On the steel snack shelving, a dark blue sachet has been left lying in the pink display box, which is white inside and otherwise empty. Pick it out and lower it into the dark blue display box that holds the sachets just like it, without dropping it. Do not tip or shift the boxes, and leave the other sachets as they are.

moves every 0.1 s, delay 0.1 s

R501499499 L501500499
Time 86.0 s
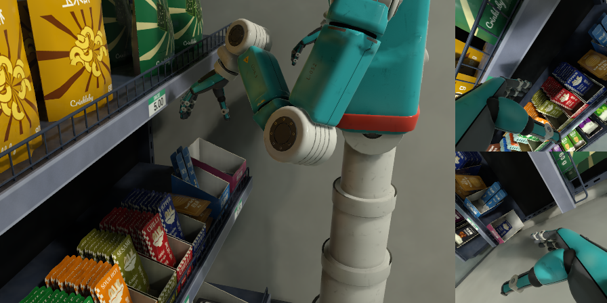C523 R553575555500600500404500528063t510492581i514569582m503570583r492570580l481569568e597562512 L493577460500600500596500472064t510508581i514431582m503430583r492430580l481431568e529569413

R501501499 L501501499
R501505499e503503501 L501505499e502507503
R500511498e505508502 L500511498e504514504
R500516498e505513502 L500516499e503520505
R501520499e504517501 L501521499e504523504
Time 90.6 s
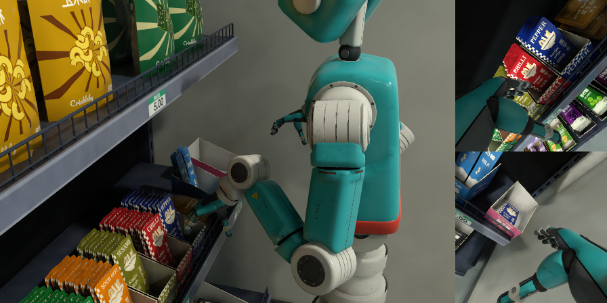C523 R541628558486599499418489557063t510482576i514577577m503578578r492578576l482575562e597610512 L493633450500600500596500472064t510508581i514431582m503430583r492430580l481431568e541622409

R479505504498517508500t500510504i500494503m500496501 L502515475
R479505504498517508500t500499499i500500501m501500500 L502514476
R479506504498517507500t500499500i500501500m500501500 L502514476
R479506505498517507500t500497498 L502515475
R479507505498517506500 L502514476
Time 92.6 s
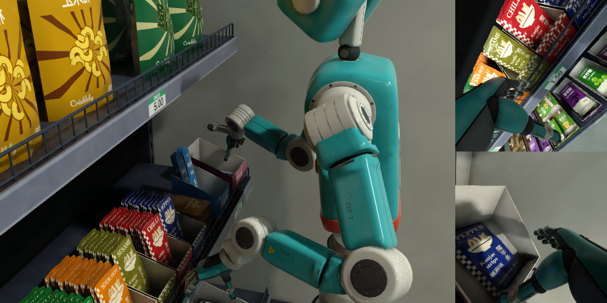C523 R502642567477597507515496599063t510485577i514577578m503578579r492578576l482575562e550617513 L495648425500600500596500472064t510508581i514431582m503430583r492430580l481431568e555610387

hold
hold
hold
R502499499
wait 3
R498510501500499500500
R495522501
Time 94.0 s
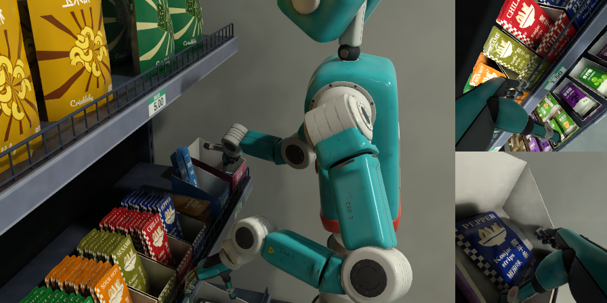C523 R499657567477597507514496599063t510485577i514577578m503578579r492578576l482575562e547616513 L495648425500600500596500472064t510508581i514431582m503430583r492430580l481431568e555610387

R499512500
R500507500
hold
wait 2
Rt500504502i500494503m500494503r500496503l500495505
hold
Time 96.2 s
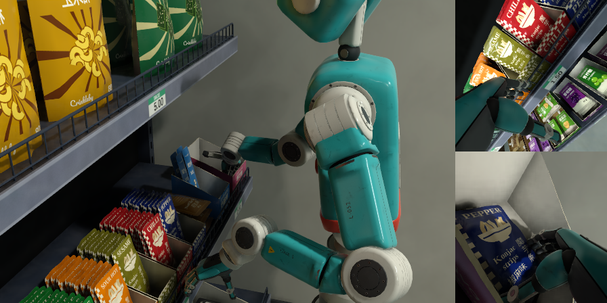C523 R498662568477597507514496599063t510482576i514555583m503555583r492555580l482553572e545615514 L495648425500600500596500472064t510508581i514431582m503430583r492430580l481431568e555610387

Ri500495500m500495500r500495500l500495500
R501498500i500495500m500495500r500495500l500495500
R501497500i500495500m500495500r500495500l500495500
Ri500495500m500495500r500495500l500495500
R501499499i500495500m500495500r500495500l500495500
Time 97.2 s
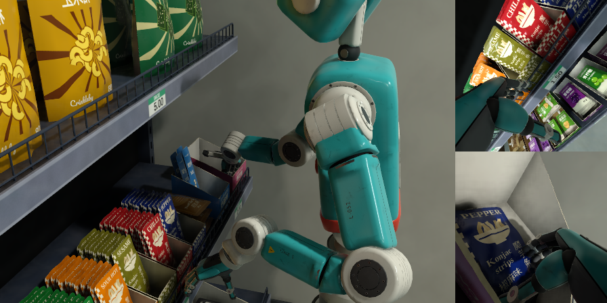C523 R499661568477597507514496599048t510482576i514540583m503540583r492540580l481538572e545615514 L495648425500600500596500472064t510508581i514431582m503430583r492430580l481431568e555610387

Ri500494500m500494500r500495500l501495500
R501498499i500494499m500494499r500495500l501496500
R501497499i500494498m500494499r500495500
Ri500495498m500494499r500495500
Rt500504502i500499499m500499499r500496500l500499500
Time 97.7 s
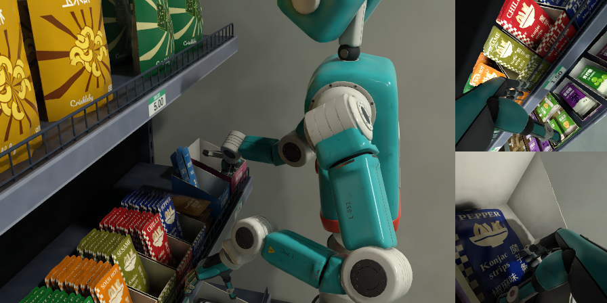C523 R499661568477597507514496599041t510482576i514533583m503533583r492533580l482531572e545615514 L495648425500600500596500472064t510508581i514431582m503430583r492430580l481431568e555610387

R501499500t500510504i499497499m500499498r500497500
Rt500505502i500499500m500498500
Rt500502501
hold
Rt500499500
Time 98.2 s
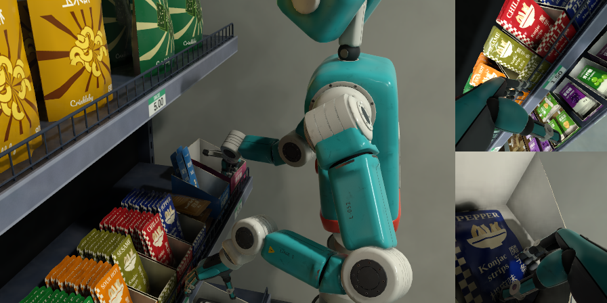C523 R499661568477597507514496599031t510488579i514528581m503529583r492528580l482530572e545615514 L495648425500600500596500472064t510508581i514431582m503430583r492430580l481431568e555610387

Ri500504501m500503500r500504500l500503500
R501498499m500504500
Rt500499499i500501500m500502499
R501498500t500496498i500503501m500502500l499502500
R501498500t500499499
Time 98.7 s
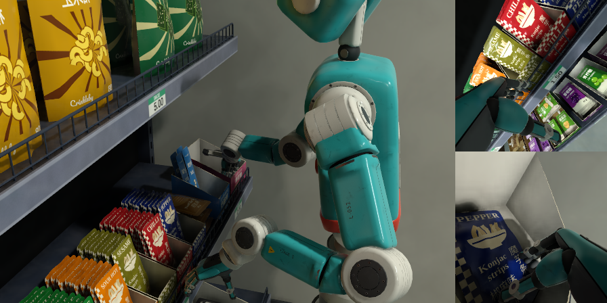C523 R498660568477597507514496599033t510487578i513528581m503531582r492532580l482533572e545615514 L495648425500600500596500472064t510508581i514431582m503430583r492430580l481431568e555610387

hold
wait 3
Rt500500501i501500500
R501498499t500502501i500497499m500498499
Rt500508503i499495498m500497499
R501498500t500510503i499495497m500496498
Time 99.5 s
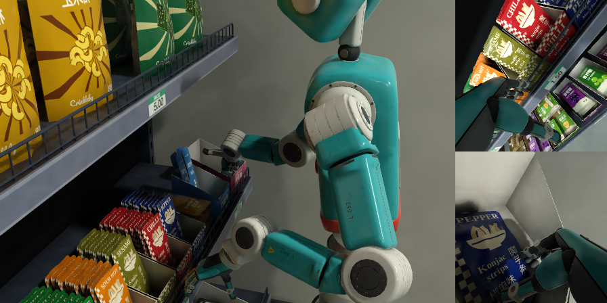C523 R499660568477597507514496599034t510486578i514529582m503532582r492532580l482534572e546615514 L495648425500600500596500472064t510508581i514431582m503430583r492430580l481431568e555610387

R501498500t500509503
R501498500500500501500i500498499
Ri501508504m500503502
Rt500506500m500504502
Rt500505500
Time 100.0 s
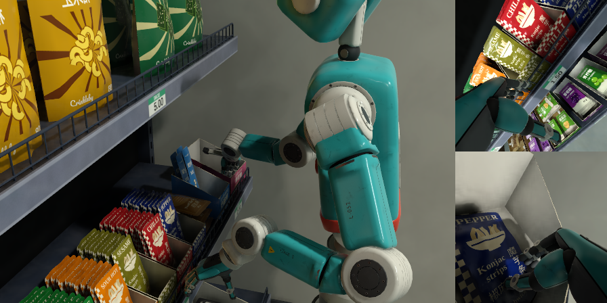C523 R499659568476597507514496599022t510497582i513528581m502530581r492532580l482534572e546615514 L495648425500600500596500472064t510508581i514431582m503430583r492430580l481431568e555610387

hold
Rt500507500
Rt500508500
Rt500509500
Rt500510500
Rt500510500
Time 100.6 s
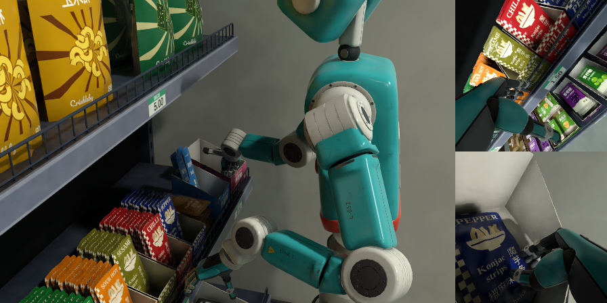C523 R499659568476597507514496599014t510509582i514532583m503532582r492532580l482534572e546615514 L495648425500600500596500472064t510508581i514431582m503430583r492430580l481431568e555610387

Rt500509500
R500499499t500501500i500507501m500512500r500512500l500508500
R500499497500501500500t500493500i500519501m500520500r499520500l500519500
R500499495500502500500r500518500
R499499495500503500500i500515499m500510500
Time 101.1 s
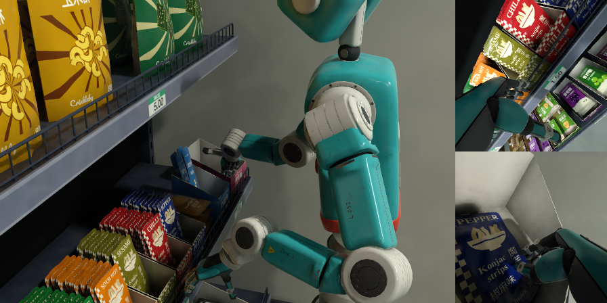C523 R498659568476597507514496599009t510517582i514535583m502537583r492537581l481537573e546615514 L495648425500600500596500472064t510508581i514431582m503430583r492430580l481431568e555610387

R499499495500503500500i500506498l501505499e498499502
R499499495500503500500i500502499e500499503
R500499496500503500500
R499499495500503500500
R499498495500503500500
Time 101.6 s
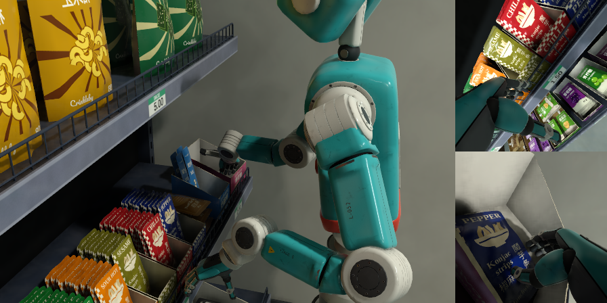C523 R498659565477597508519496598031t510510582i514552583m502551583r492552581l482553572e545615513 L495648425500600500596500472064t510508581i514431582m503430583r492430580l481431568e555610387

R499498495500502500500
R499499495500502500500e498499501
R499499495500503500500e499498503
R499499496500503500500
hold
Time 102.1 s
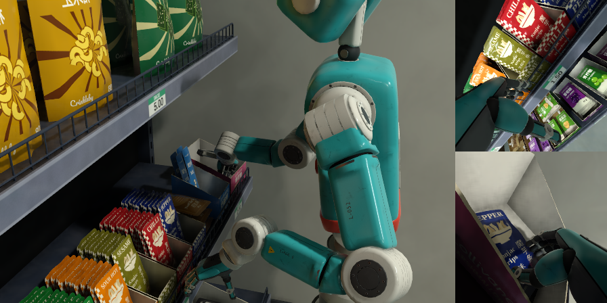C523 R497659563477597510524496597031t510510582i514552583m502551583r492552581l482553572e545615513 L495648425500600500596500472064t510508581i514431582m503430583r492430580l481431568e555610387

hold
hold
R501501500
R501503500
R501503500
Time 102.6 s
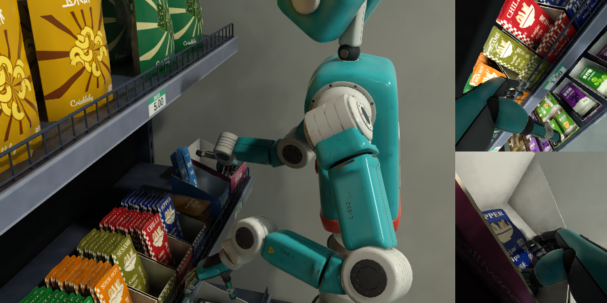C523 R496660562478597510526496597031t510510582i514552583m502551583r492552581l482553572e544615513 L495648425500600500596500472064t510508581i514431582m503430583r492430580l481431568e555610387

R501503499
hold
R501500500
hold
hold
R501500499
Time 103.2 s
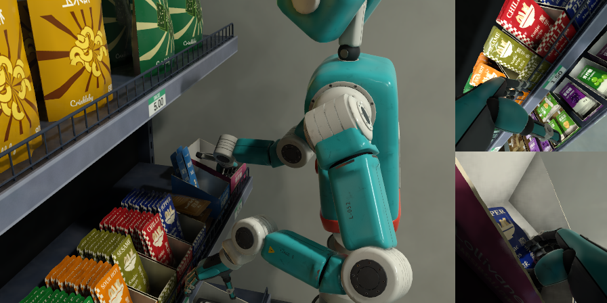C523 R496661562478597510526496597031t510510582i514552583m502551583r492552581l482553572e544615513 L495648425500600500596500472064t510508581i514431582m503430583r492430580l481431568e555610387

R501501499
R502501501
R503500503
R503499504
R503499505
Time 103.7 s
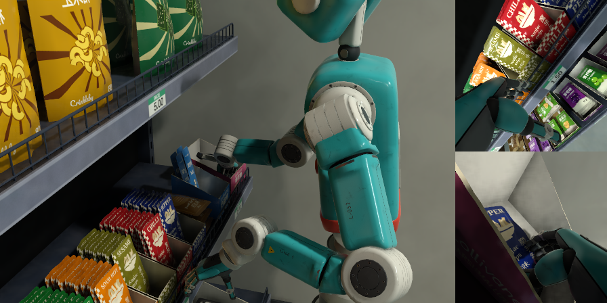C523 R496661563478597510526496597031t510510582i514552583m502551583r492552581l482553572e544614513 L495649425500600500596500472064t510508581i514431582m503430583r492430580l481431568e555610387

R503499506
R504499506
R504499505
R503499504
hold
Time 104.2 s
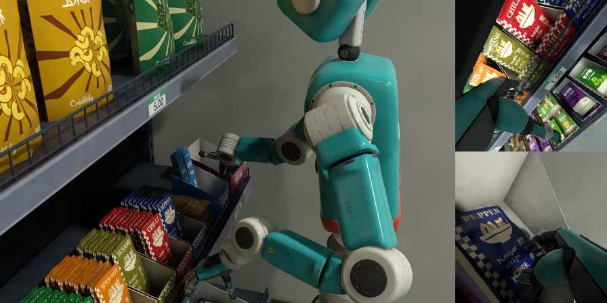C523 R498661566478597510526496597031t510510582i514552583m502551583r492552581l482553572e544614515 L495648425500600500596500472064t510508581i514431582m503430583r492430580l481431568e555610387

hold
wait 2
R502499501
R502499503
R503499504
R503499504
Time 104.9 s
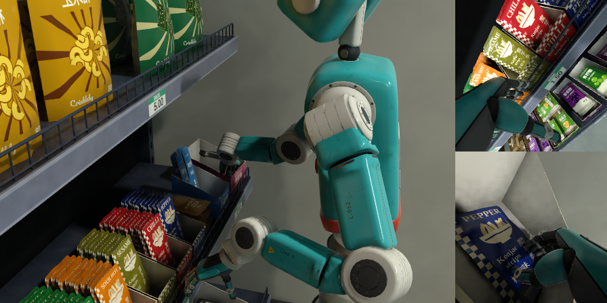C523 R498661567478597510526496597031t510510582i514552583m502551583r492552581l482553572e544613516 L495648425500600500596500472064t510508581i514431582m503430583r492430580l481431568e555610387

R503499504
R502499503
hold
hold
hold
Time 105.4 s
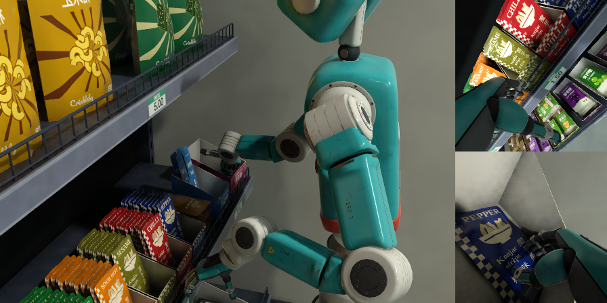C523 R499661569478597510526496597031t510510582i514552583m502551583r492552581l482553572e544613517 L495648425500600500596500472064t510508581i514431582m503430583r492430580l481431568e555610387

R501499498
R500499497
R500499496
R500499496
R500496497
R500493499
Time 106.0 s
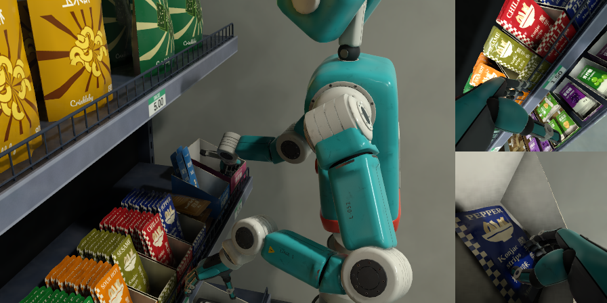C523 R498661567478597510526496597032t510510582i514552583m502551583r492552581l482553572e544613516 L495648425500600500596500472064t510508581i514431582m503430583r492430580l481431568e555610387

R501494500
hold
hold
hold
R501499499500501501500t500488500i500512500m500512500r500512500l500511498
R500499499500502501500t500479498i500522497m500524497r500521497l500518494
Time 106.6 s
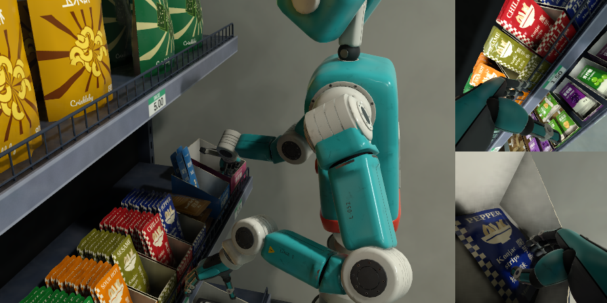C523 R498660567478597510526496597032t510510582i514552583m502552583r492552581l482554572e544614516 L495648425500600500596500472064t510508581i514431582m503430583r492430580l481431568e555610387

R500499498500502500500t500477495i500522495m500521497r500520497l500518492
R500499498500502500500m500515496r500514496
R501499498500502500500t500493497m500506498
R501499499500502500500l499502498
R501499499500502500500
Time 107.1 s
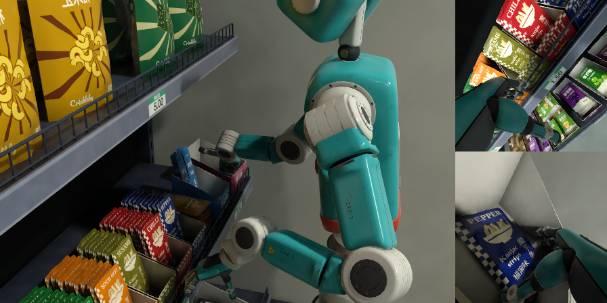C523 R498660567478597511529496596063t510486578i514576578m502576579r492576577l482573564e544613515 L495648425500600500596500472064t510508581i514431582m503430583r492430580l481431568e555610387

R501499498500502500500r500501500
R500499498500502500500
R500499498500502500500
R501499499500502500500
R501499499
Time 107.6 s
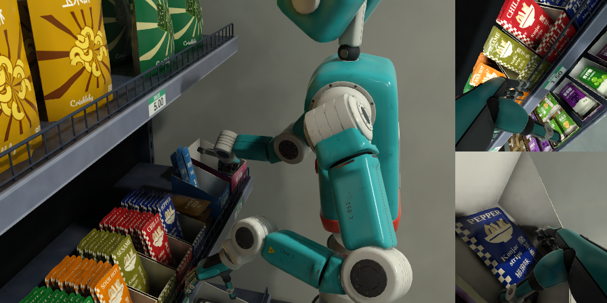C523 R498660566478597511533496594063t510486578i514576578m502577579r491577577l481573565e543613515 L495648425500600500596500472064t510508581i514431582m503430583r492430580l481431568e555610387

R501499499500502500500
R500499498
Rl500501499
R501499499500501500500
hold
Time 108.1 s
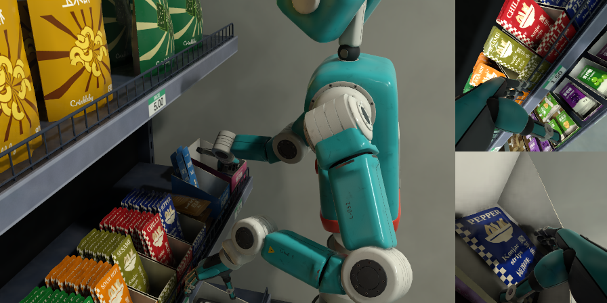C523 R498660566479597512535496594063t510486578i514576578m502577579r491577577l481573564e542613515 L495648425500600500596500472064t510508581i514431582m503430583r492430580l481431568e555610387

hold
R502502501
R502504502
R502505501
R501505500
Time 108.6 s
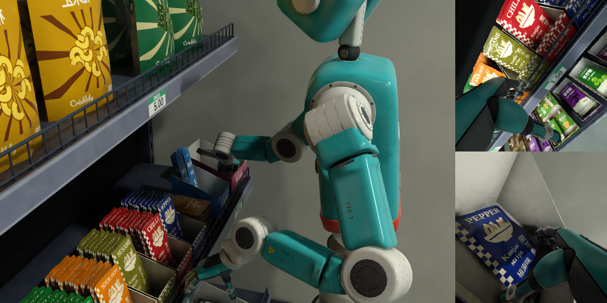C523 R498661566479597512536496593063t510486578i514576578m502577579r491577577l482573564e541612515 L495648425500600500596500472064t510508581i514431582m503430583r492430580l481431568e555610387

R501505500
R501503500
hold
Rl500502499
R501499499
Rl500501499
hold
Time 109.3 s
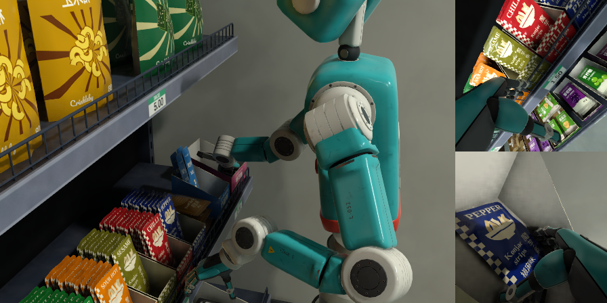C523 R498663567479597512536496593063t510486578i514576578m502577579r491577577l481575563e540611516 L495648425500600500596500472064t510508581i514431582m503430583r492430580l481431568e555610387

R501500499
R501501499
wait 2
Rt500504502i500496503m500494504r500493503l500495504
R502498500t500512504i500490505m500488504r500487503l500490507
R502497500t500512504i500488504m500487503
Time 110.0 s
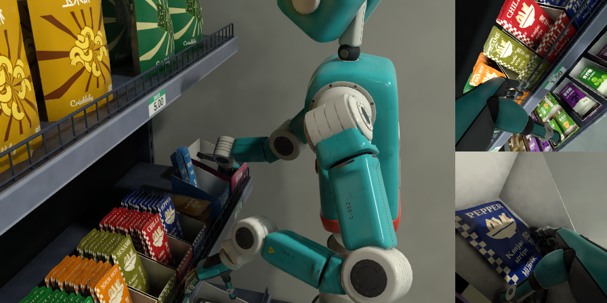C523 R498663566479597512536496593063t510486578i514576579m502577579r492576577l481574564e540611516 L495648425500600500596500472064t510508581i514431582m503430583r492430580l481431568e555610387

R501498499t500511502i500487502m500486501r500490501l501489505 L500500500
R501499499t500507501i500489501m500489501r500493501l501490503
R501499499i500494500m500492500r500493501l500496502
Rt500504500i500494500m500494500r500494500l500497501
R501499499t500506500m500495500r500495500
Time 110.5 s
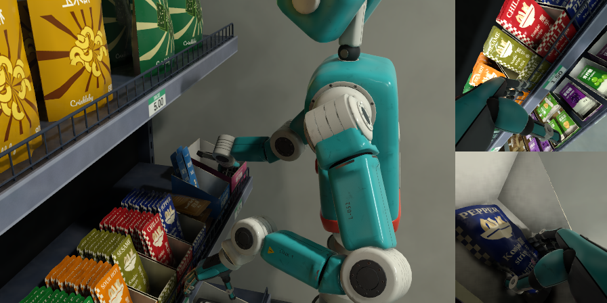C523 R498662566479597512536496593054t510497582i514560583m503563582r492562580l482559571e540612516 L495649425500600500596500472064t510508581i514431582m503430583r492430580l481431568e555610387

Rt500506500m500496500
R502498500m500499500r500493500l500495500
Rt500510500i500495500m500497500r500493500l500494500
Rt500515499i500491499m500496500r500493500
Rt500515499i500491499m500495500l500497500
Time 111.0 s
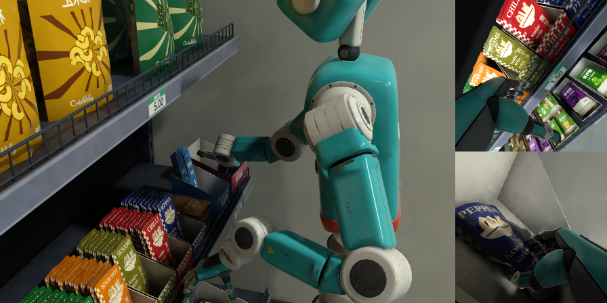C523 R498662566479597512536496593040t510506582i514555583m503556582r492553580l482554572e541612515 L495649425500600500596500472064t510508581i514431582m503430583r492430580l481431568e555610387

Rt500508499i500493500m500495500r500495500l500495500
Ri500496500m500495500r500494500l500494500
Rt500499500i500497500m500495500r500493500l500493500
R501499499l500495500
Rt500498500r500496500
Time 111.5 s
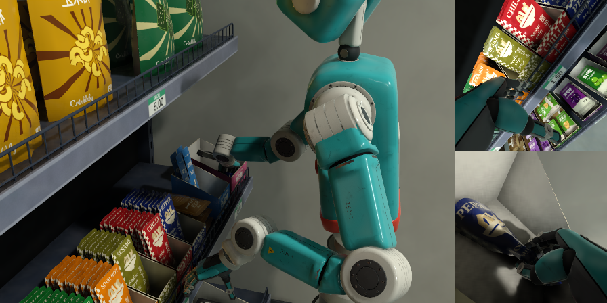C523 R498662567479597512536496593019t510518581i514545582m503549582r492545580l482546572e541612515 L495649425500600500596500472064t510508581i514431582m503430583r492430580l481431568e555610387

Rm500499500l500498500
Rr500498500
Rt500499500
Rt500499501
Rt500503500i500498500m500499500
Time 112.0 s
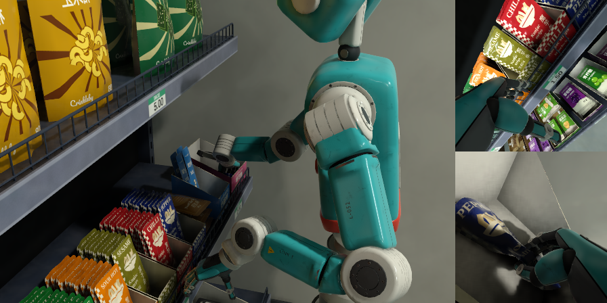C523 R498662566479597512536496593019t510516581i514544582m503547582r492541580l482542572e541612515 L495649425500600500596500472064t510508581i514431582m503430583r492430580l481431568e555610387

R501498499t500504500
Rt500505499i500497500m500498500r500498500l500499500
Rt500504499m500498500r500498500l500498500
R501499500t500504500i500497500m500497500r500498500
Rt500503500r500498500l500498500
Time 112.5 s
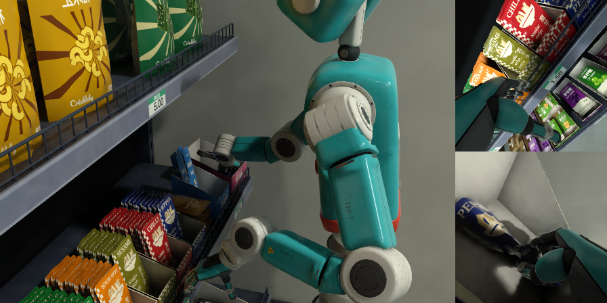C523 R498662566479597512536496593013t510520581i514541582m503545582r492540580l482541572e541612515 L495649425500600500596500472064t510508581i514431582m503430583r492430580l481431568e555610387

Rt500503500i500497500m500498500r500498500l500498500
Rt500504499i500497499m500497499r500497500l500497500
Ri500497499
Rt500504499i500497499m500497500r500498500l500498500
hold
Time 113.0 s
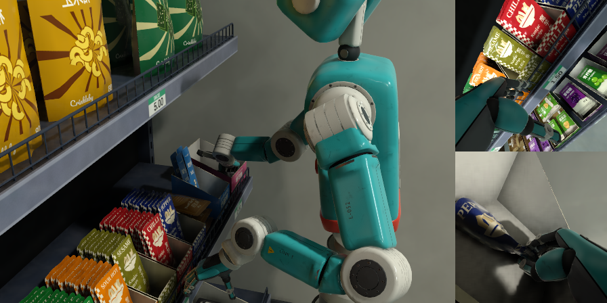C523 R498662566479597512536496593006t510524581i514538582m503541582r492537580l482538572e541612515 L495649425500600500596500472064t510508581i514431582m503430583r492430580l481431568e555610387

Rr500499500l500499500
Rt501503499i500497500m500499500r500498500l500499500
Rt501504499l500499500
Ri500496499m500499499l500499500
Rt500505499m500498500r500498500l500498500
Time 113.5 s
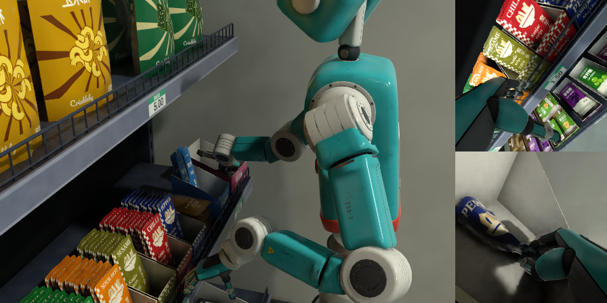C523 R498662566479597512536496593002t511525580i514537582m503539582r492535581l482536572e541612515 L495649425500600500596500472064t510508581i514431582m503430583r492430580l481431568e555610387

Rt500506498i499496498
hold
Rt500504499i499496499r500498499
Rt500502500i500497500
hold
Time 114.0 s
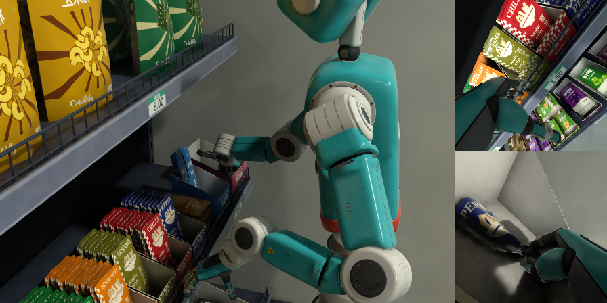C523 R498662566479597512536496593001t510526581i513537582m503537582r492534581l482534572e541612515 L495649425500600500596500472064t510508581i514431582m503430583r492430580l481431568e555610387

Rt500504499i500496499m500499500r500498500l500499500
Rl500498500
Rt501505498i500495498
Rm500499499
hold
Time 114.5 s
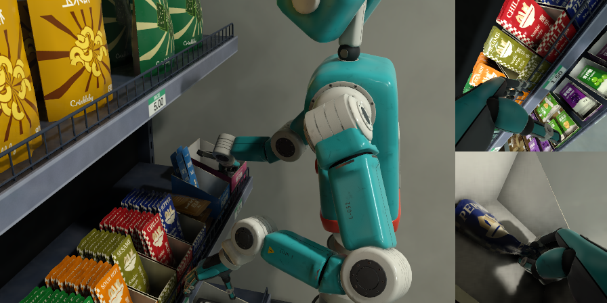C523 R498662566479597512536496593001t510525581i514536583m503536582r491532581l481533572e541612515 L495649425500600500596500472064t510508581i514431582m503430583r492430580l481431568e555610387

hold
Rm500499500
Rt501506498
hold
hold
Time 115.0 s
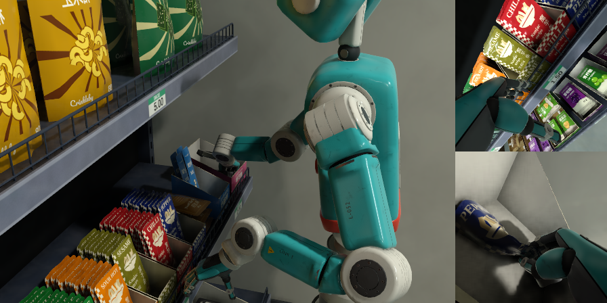C523 R498662566479597512536496593001t510526581i514536583m503536582r491532581l481532572e541612515 L495649425500600500596500472064t510508581i514431582m503430583r492430580l481431568e555610387

hold
Rt501506498i499494498m500498499
Rt501507498
hold
Ri500494498
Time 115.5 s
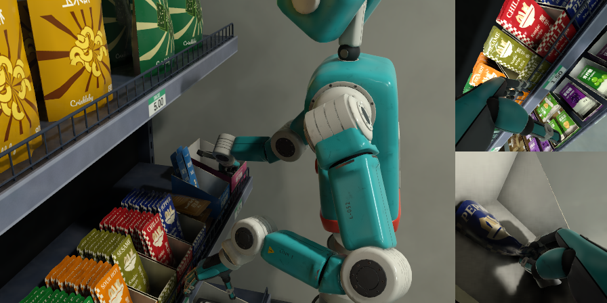C523 R498662566479597512536496593000t509526581i513536583m503536582r491532581l481532572e541612515 L495649425500600500596500472064t510508581i514431582m503430583r492430580l481431568e555610387

Rt502508497r500499499
hold
Ri499493497
Rt501508497
Rm500498500
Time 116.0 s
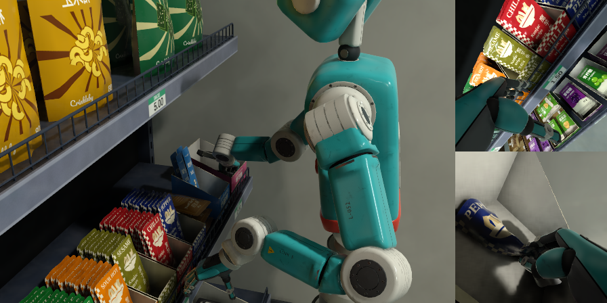C523 R498662566479597512536496593000t510527581i514536583m503536582r491531580l481532572e541612515 L495649425500600500596500472064t510508581i514431582m503430583r492430580l481431568e555610387

Rt501509497i500492497
hold
hold
Rt501510496i499491497m500498499r500499500l500499500
hold
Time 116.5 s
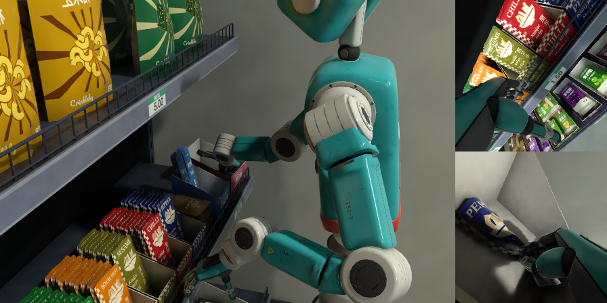C523 R498662566479597512536496593000t510527581i514537583m502535582r491531580l481532572e541612515 L495649425500600500596500472064t510508581i514431582m503430583r492430580l481431568e555610387

Rm500497499
Rt501511495
Ri500490496m501497499l501500500
Rt501512495
hold
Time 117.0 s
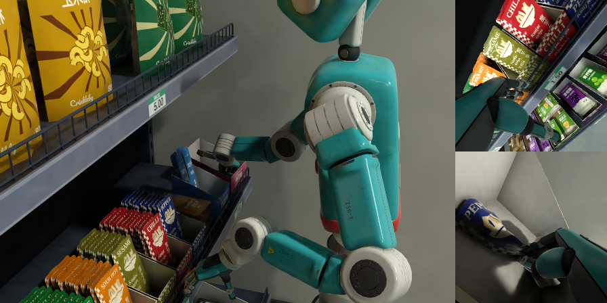C523 R498662566479597512536496593000t510527581i513537583m502535582r491530580l481531572e541612515 L495649425500600500596500472064t510508581i514431582m503430583r492430580l481431568e555610387

hold
hold
hold
hold
hold
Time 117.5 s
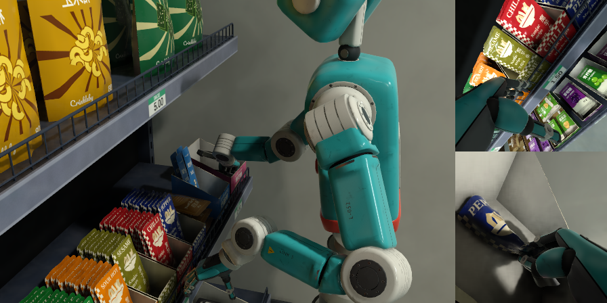C523 R498662566479597512536496593000t511527581i515537584m503535582r491530580l482531572e541612515 L495649425500600500596500472064t510508581i514431582m503430583r492430580l481431568e555610387

R501490500
R501481500
R502475499500500501500
R502471498500500502500
R504465497501500504500
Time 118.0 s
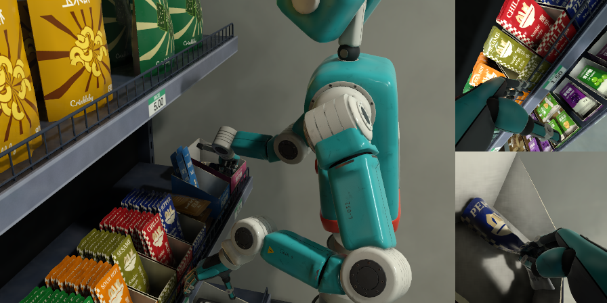C523 R498657567479597512536496593000t511528581i515537584m503535582r491530580l482531572e543613515 L495649425500600500596500472064t510508581i514431582m503430583r492430580l481431568e555610387

R506460496502500505500
R507458496502500506500
R507458496502500507500e507502502
R506465496502500506500
R505474497501500504500
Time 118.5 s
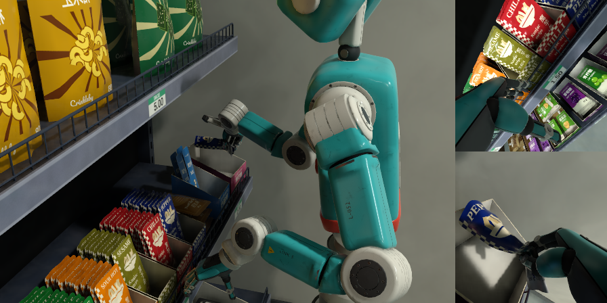C523 R500635565469594515536497593000t511529581i516538584m503535582r491530580l482531572e548616513 L495649425500600500596500472064t510508581i514431582m503430583r492430580l481431568e555610387

R503485499
R501494499500500501500
hold
hold
hold
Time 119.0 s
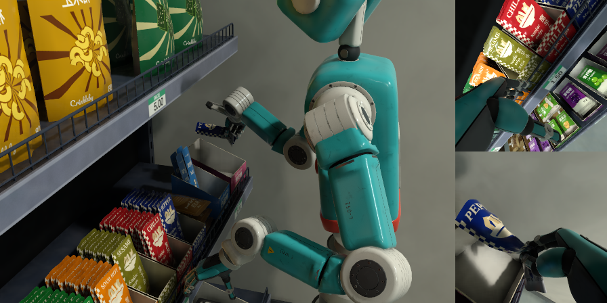C523 R501628564466593515536498593000t512530580i516539584m503535582r491530580l482531572e548616514 L495649425500600500596500472064t510508581i514431582m503430583r492430580l481431568e555610387

hold
hold
hold
hold
hold
